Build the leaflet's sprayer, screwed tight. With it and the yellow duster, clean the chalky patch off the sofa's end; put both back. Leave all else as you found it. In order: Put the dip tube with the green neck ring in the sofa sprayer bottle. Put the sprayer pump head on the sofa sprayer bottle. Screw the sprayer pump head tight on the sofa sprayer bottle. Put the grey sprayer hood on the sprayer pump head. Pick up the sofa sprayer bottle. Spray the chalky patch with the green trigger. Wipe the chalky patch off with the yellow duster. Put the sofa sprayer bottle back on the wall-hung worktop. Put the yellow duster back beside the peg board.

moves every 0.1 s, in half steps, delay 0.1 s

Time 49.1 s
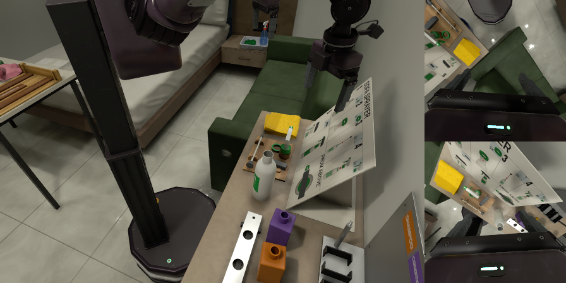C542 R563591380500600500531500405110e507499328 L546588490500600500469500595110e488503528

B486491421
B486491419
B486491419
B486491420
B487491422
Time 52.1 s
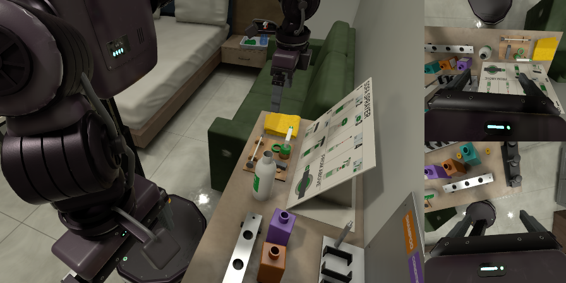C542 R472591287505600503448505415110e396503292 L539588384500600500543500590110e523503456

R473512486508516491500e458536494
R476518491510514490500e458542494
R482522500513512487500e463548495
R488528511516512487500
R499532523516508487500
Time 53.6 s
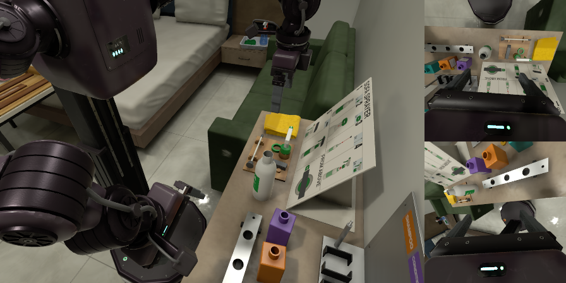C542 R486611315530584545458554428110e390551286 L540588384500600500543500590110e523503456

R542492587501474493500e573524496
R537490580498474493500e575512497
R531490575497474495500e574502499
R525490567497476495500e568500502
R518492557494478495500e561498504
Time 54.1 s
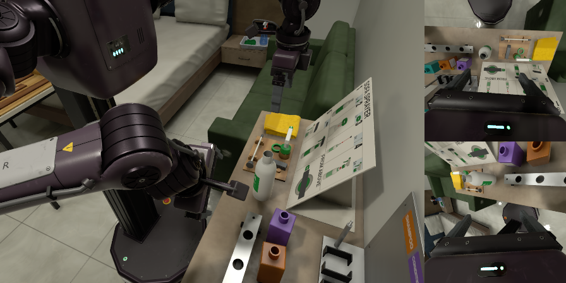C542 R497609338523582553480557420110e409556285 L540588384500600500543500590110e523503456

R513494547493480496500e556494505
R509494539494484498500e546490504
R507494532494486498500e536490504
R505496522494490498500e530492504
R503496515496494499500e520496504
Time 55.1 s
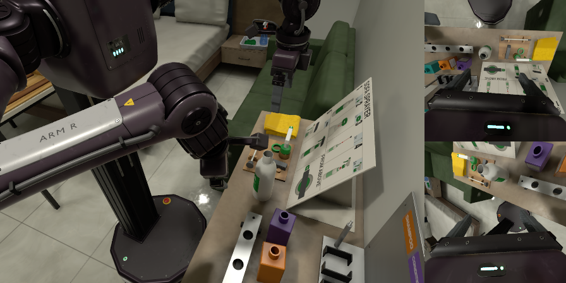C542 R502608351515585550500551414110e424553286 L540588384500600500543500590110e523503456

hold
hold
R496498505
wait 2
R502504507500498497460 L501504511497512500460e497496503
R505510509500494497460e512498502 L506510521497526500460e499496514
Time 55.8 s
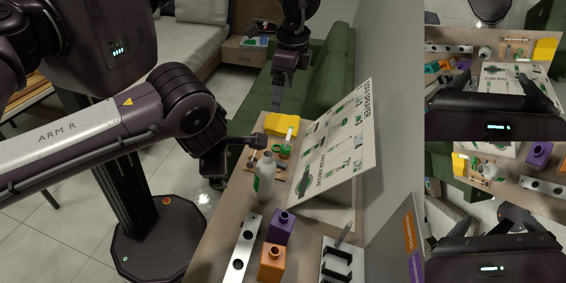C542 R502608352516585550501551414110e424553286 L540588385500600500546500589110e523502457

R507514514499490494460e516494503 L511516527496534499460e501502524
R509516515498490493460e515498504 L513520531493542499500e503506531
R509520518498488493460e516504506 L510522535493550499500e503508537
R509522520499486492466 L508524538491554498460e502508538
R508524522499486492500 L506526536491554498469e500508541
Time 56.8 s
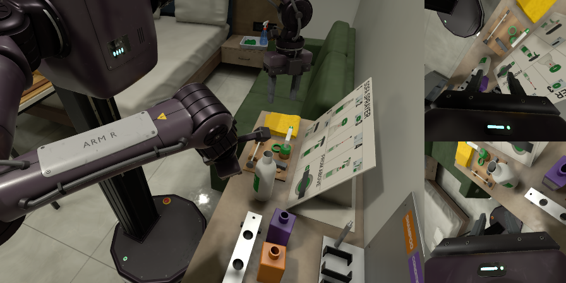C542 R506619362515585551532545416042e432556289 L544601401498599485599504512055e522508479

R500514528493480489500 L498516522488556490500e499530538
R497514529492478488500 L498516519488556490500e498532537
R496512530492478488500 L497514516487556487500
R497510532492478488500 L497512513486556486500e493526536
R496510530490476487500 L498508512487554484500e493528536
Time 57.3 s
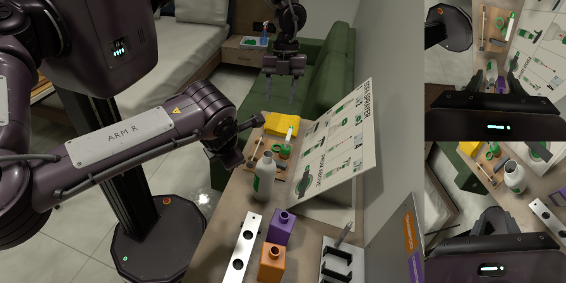C542 R507623370514587548553534422042e438557292 L544605406498596474591491460055e521516491

R494510532490474487500 L500508513487552484500
R494508532490474487500 L501508511487554481500
R494508532487476487500 L501506511488554480500e490524528
R496508530487476487500 L504506511489550478500
R496508530489476488500 L504506511488550477500
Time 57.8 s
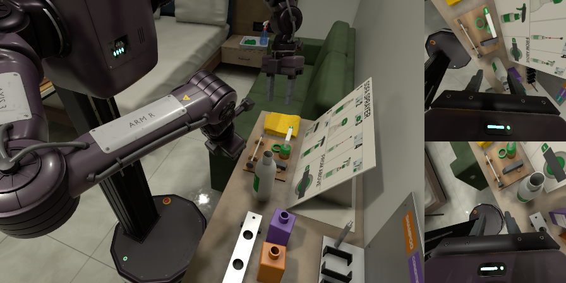C542 R506626378514590542572520434042e444558295 L545607409498594465562473426055e518521499

R497510529488478490500 L505506512489550475500
R500512528488478490500 L508506512490548474500
R501514527488480490500 L510508513492546472500e487524525
R501514527488482493500 L509510515492546472500
R502516525488482493500 L509512518495544472500
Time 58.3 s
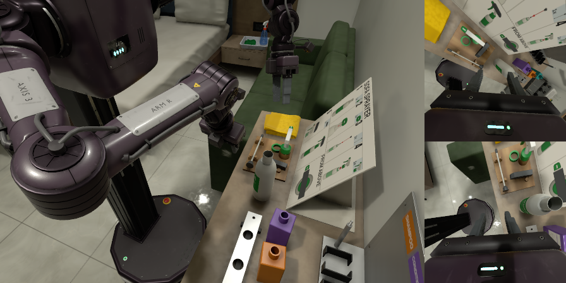C542 R507629386515593534586506449042e453558301 L548610412502590456515456411055e514526507

R506516524488484493500 L510512519496542471500
R508520522488488493500 L512514520499540470500e488520518
R512522520489490494500 L511516522499540470500
R513526521488492495500 L512518526500538472500
R515528520487494497500 L511518527501538470500
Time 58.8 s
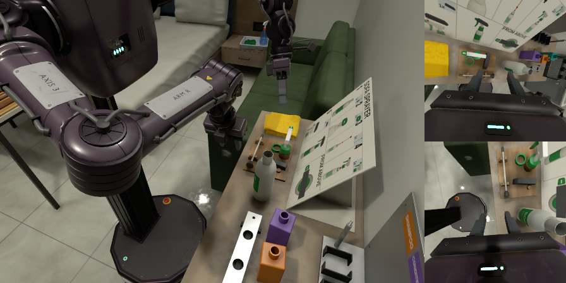C542 R510635392516595526592495460042e461558310 L552614418508587452468456416055e509531513

R517528520490496497500 L511522530504536470500
R519530518490496497500 L509524533506534471500
R520532517488498498500 L508526535506534471500
R523532516488502498500 L506528536507534472500
R523532516490504497500 L505528538510532472500
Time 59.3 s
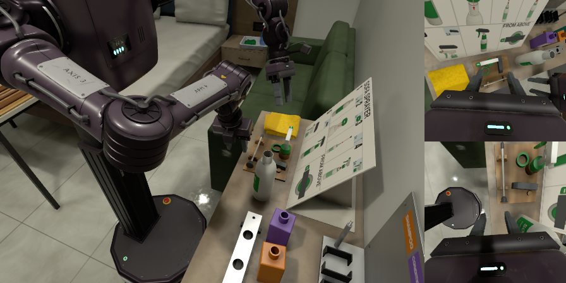C542 R516645398517597515593489464042e471561324 L555622428516586452429476434055e502535519

R523532516490504497500 L504528539512530473500e483516514
R521528512490504497500e522502549 L499526536511528478500
R518522510490504497500 L499522530510524482500
R515514507 L499516523507518485500
R507512504497502497500 L497512516506512489500
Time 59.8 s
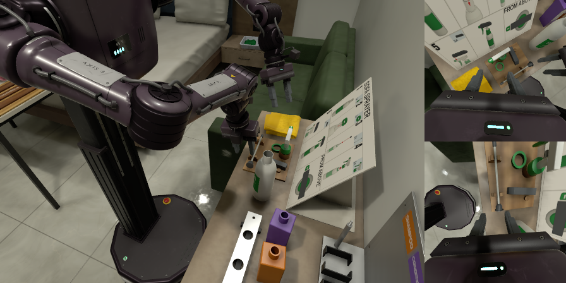C542 R522652402520598506591484462042e475562334 L556629437522587455413496451055e498538522

L496504507
R498500499498500499500 L497500500501502498500
hold
hold
hold
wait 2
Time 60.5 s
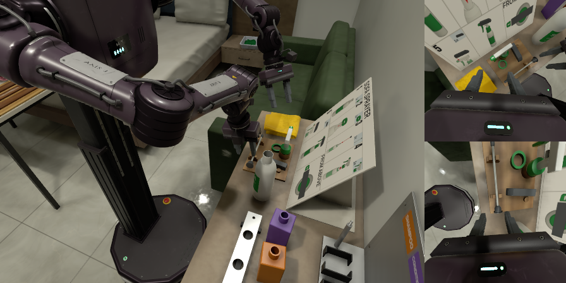C542 R523653402521598504591482462042e475562336 L557630439523587456411500454055e497538522

R495498496 L494496498
hold
L496496499
hold
hold
R501514493
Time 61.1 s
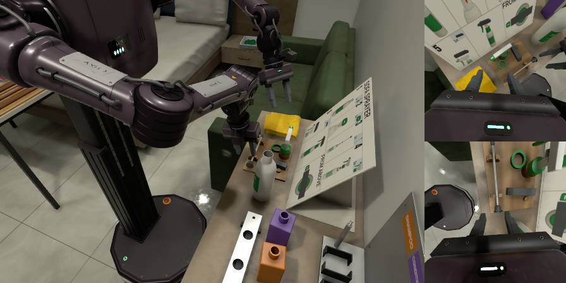C542 R523653402521598504591482462042e475562336 L556630438523587456411500454055e497538523

R506530487
R508540484
R508542484
R506538489
R502532494
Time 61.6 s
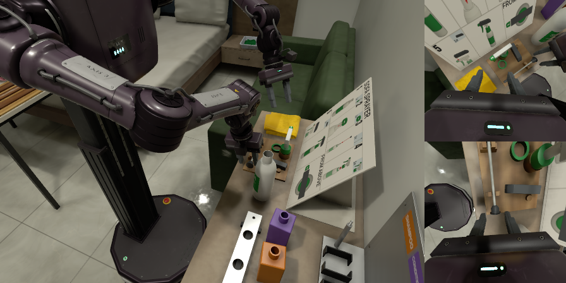C542 R525663398521598504591483462042e474566337 L556630438523587456411500454055e497538523

R501522498
R498512499500500500480
R497506500
R498502499
R497500497
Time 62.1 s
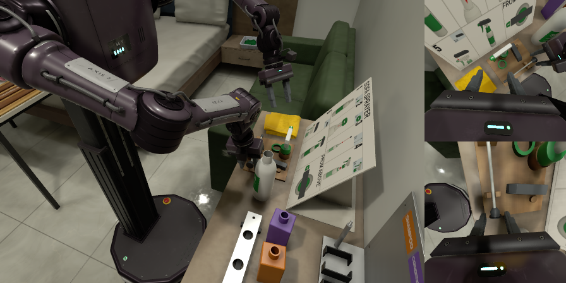C542 R526668398520598504591483462033e473568338 L556630439523587456411500454055e497538523

hold
hold
hold
R498500499500500500496
hold
R497498500
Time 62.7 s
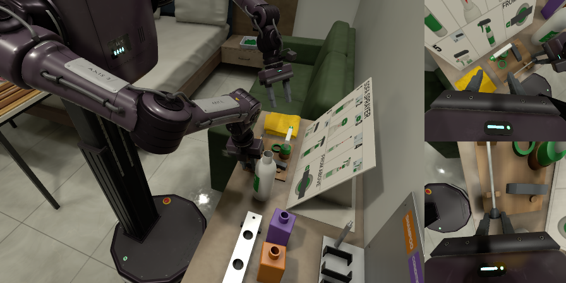C542 R526668398520598504591483462025e473568338 L556630438523587456411500454055e497538523

hold
hold
hold
R497484497
R495468496501498498500
R492454494500490497500
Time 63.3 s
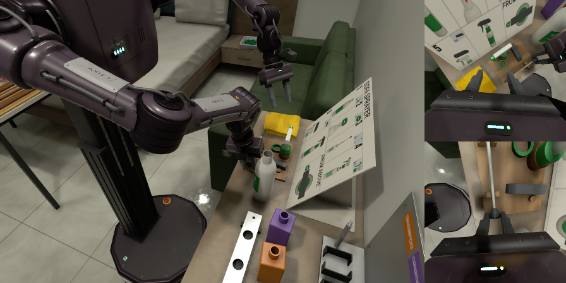C542 R526664398521598505591482462025e473567337 L556630439523587456411500454055e497538523

R485444490499480494500e502464466
R475438480499464489500e496450442
R463436472498448483500e483448423
R457432467495440481500
R456428466497436479500 L496500499
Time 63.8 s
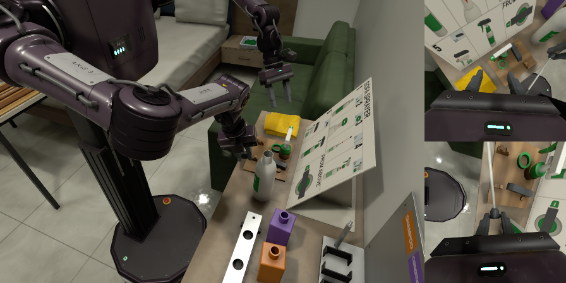C542 R519648392530595512595470499025e470554319 L556630438523587456411500454055e497538523

R457426467497434479500 L492512494498494499500
R459428468495434478500 L489526488498488499500e510506490
R463430469493436471500e440442432 L486538483498482499500
R469432469493440468500 L482548478498478499500
R479434469491444464500 L480552473500478497500
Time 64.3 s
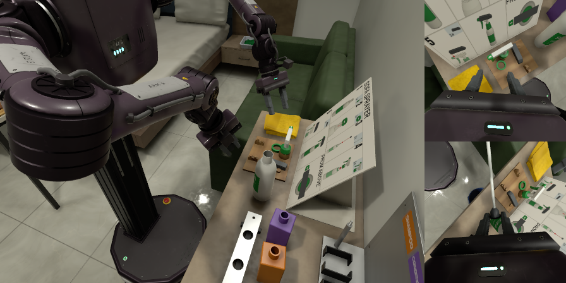C542 R509628383540587528569451554025e454538299 L554638435529586458417500444055e501538520

R485438472490448458500 L481554476500478497500e528528476
R495440472490454453500 L481552476497478497500e521540478
R500442474490456450500 L481550479497478497500
R506444477489458447500 L486538483497482497500
R506446477491458445500 L489526488498488499500
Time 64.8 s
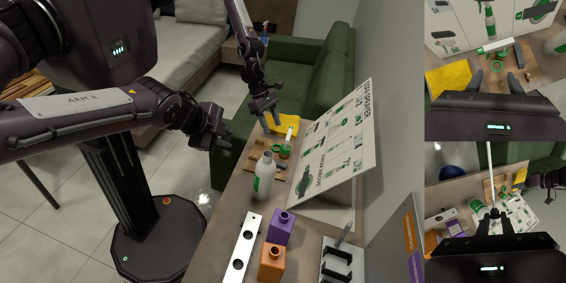C542 R508613377558571541519440577025e435535288 L550652429537585463429500429055e507544514

R505444475492458444500 L492512494
R504444477492460444500 L497504497500498500500
R502444478492460444500e430518494 L497500500e505502494
R501446477491458445500
R501446477491458445500
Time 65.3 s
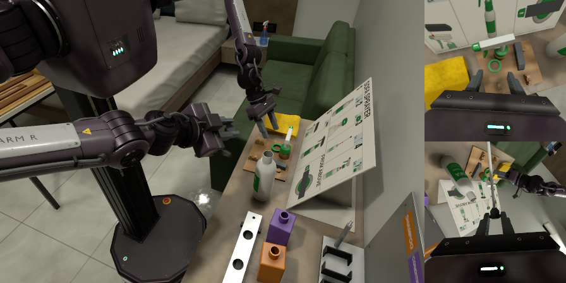C542 R510598370568541561459452578025e411538283 L549654428539585464432500426055e510546512

R499444479491460445500
R497446479491460445500
R497448479491462445500
R496458483493468455500
R495470491496478471500
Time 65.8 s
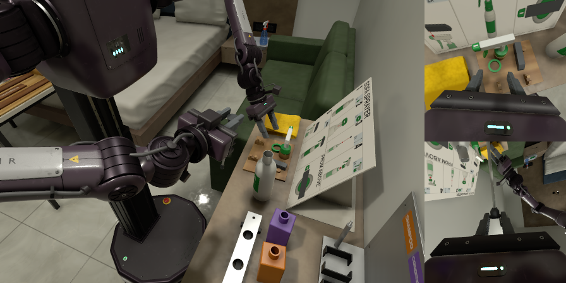C542 R510584364556516582419491557025e404539283 L549654428539585464432500426055e510546512

R497484497499488486500
R497494500
hold
hold
hold
hold
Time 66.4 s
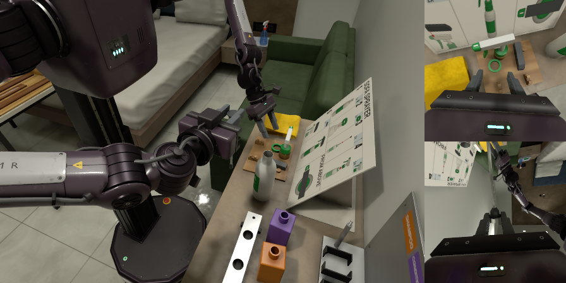C542 R509581363550512586414499551025e405538283 L549654428539585464432500426055e510546512

hold
R499500502 L500500500
hold
L499498502
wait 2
L505514494
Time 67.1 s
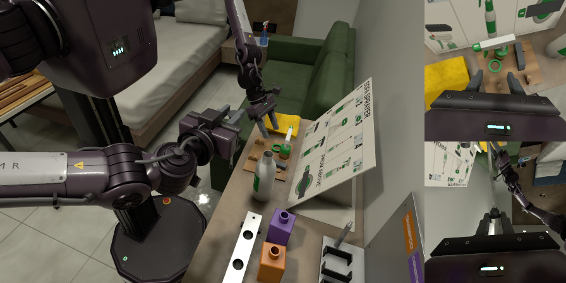C542 R510581363550512586414499551025e406538283 L549654428539585464432500426055e510546512

L513530487
L518540484
L520540483501500498500
L516536484
L513528487
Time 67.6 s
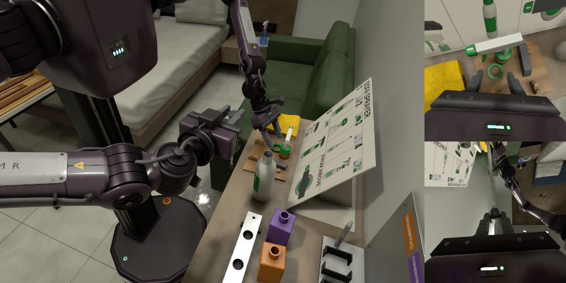C542 R510581363550512586414499551025e406538283 L554664424539585464432501426055e516552503

R496498502 L508520494
L504512495498500499481
L501506498
L500502500500500500500
hold
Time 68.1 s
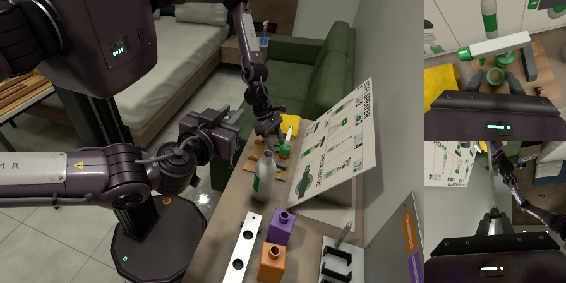C542 R510581363550512586414499551025e406538283 L556668422540585464432500426050e517554500

hold
hold
hold
L499498502500500500495
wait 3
L497488500
L497476500
L497464500
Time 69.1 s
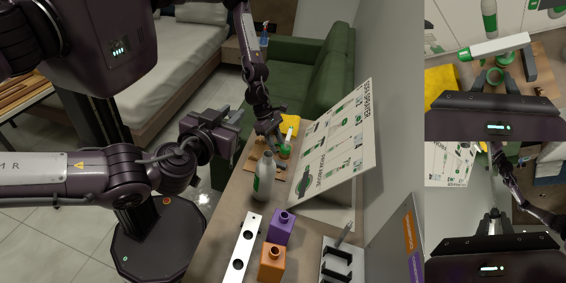C542 R510581363550512586414499551025e406538283 L556666422539585464432500426040e517553501

L496456502
L494442508
L488432511
L491418508
L492410501500502500500
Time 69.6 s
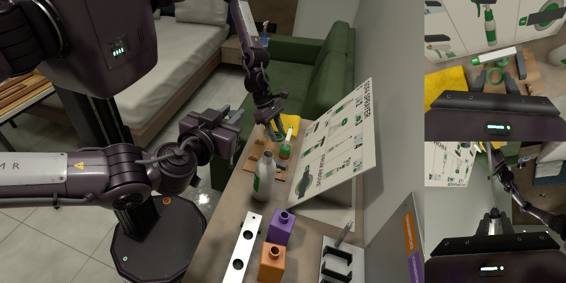C542 R510581363550512586414499551025e406538283 L554651424539585464432500426040e511546510

L487410487500508500500
L481416469500518500500e496472507
L474426447502530501500
L465436429502538501500
L459446424500542500500
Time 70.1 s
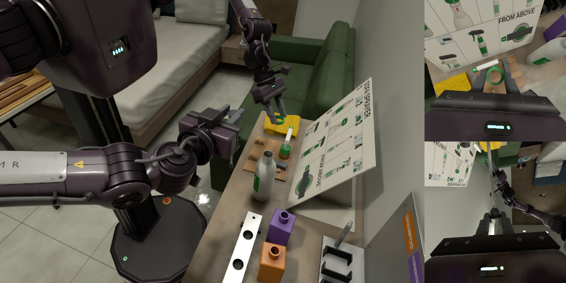C542 R509581364550512586414499551025e406538283 L550630417534585459423500436040e509540513

L457452423500542500500
L457466423500538500500
L457480423500536500500
L458492422499534502500e544492435
L460500426500530500500
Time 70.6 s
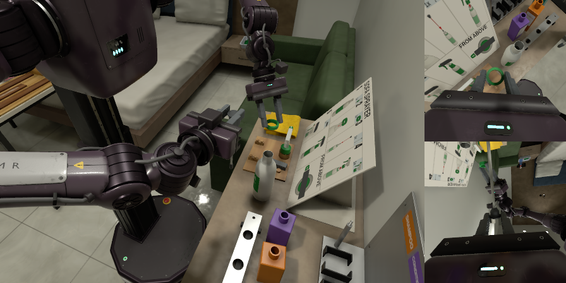C542 R509581363550512586414499551025e406538283 L539620396517585450405501469040e518538502

L468502442500522500500
L477500462498516499500
L487498484
L494498498499502502500
hold
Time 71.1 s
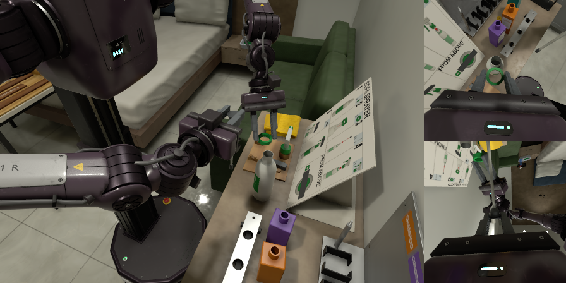C542 R509581363550512586414499551025e405539283 L532620382507585447401501487040e525537490

L499500502500500500500
hold
hold
L499498502
hold
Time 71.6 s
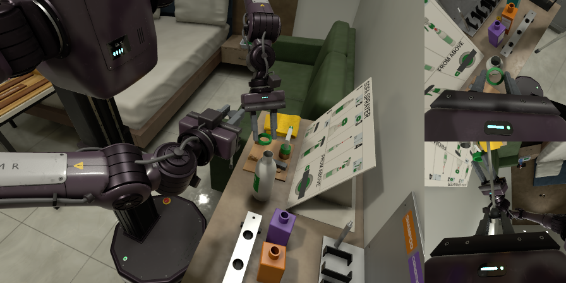C542 R510581363550512586414499551025e406539283 L532620382507585447401500487040e525537490

hold
hold
hold
L499498504
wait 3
L500500490491500498500
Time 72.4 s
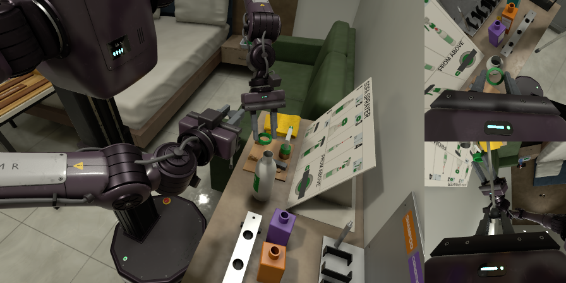C542 R509581363550512586414499551025e406539283 L532620383507585447401500487040e525537490

L501502477480500496500
L501504470470500496500
L504504467465500495500
L503506474471500497500
L501508483481500498500
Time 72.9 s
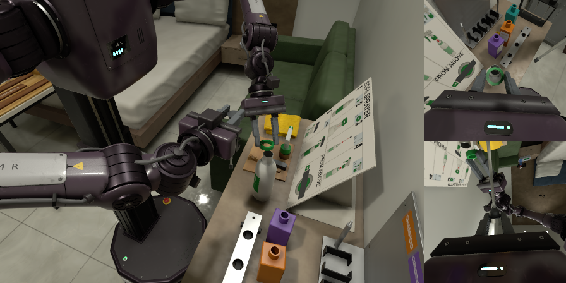C542 R509581363550512586414499551025e406539283 L533621375509571430401501487040e523544494

L501508493
L500506497
L499500494
L498498490
L499500492507500501500
